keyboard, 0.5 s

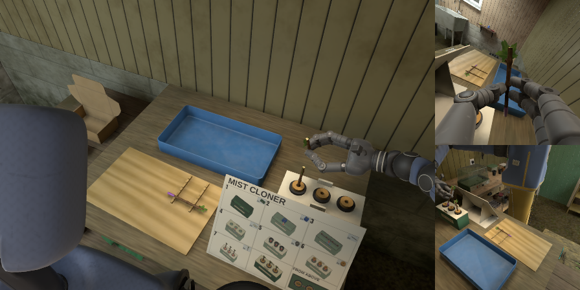R 289 760 678, -81 29 50, 37 -41 84, 3, tips 0 -13 176, 15 13 178, -15 12 179. Base. Camera 1068, -1 74 68, 100 1 0

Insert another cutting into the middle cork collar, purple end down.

> d48 f14 s48 k11 e4 j16 x3
